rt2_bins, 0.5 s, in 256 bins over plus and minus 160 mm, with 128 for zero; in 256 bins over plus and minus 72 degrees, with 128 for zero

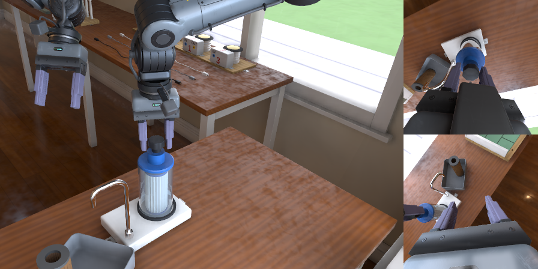R 370 -249 1103, 58 0 -82, -1 -100 0, 66. L 383 -34 1026, 0 1 -100, -28 96 1, 45. Base. Camera 1053 74 1470, -85 -1 -53, -5 100 6

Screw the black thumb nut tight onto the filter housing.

0 128 128 128 128 128 128 75 128 128 128 128 127 233 133 128 128 128
